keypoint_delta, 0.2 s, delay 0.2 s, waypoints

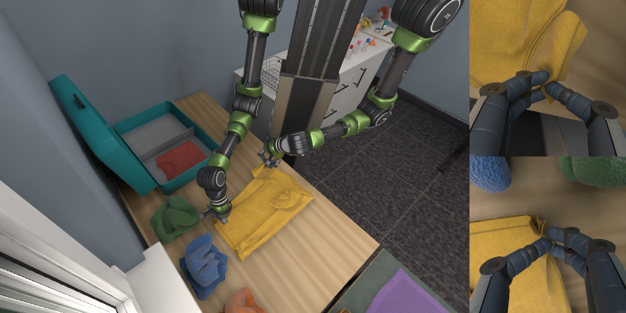R -39 894 438, -13 98 16, -61 -21 76, 0, tips 0 -3 140, 12 7 144, -12 7 144. L 171 845 672, -13 98 16, -86 -19 47, 0, tips 0 5 140, 12 -6 144, -12 -7 144. Base. Camera 942, 3 77 64, 100 -3 0

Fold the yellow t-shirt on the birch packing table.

R518504478480493525481488524t500520488i500480490m500479489 L535493456488494515488497516t500480488i500517491m500517491 B500500500
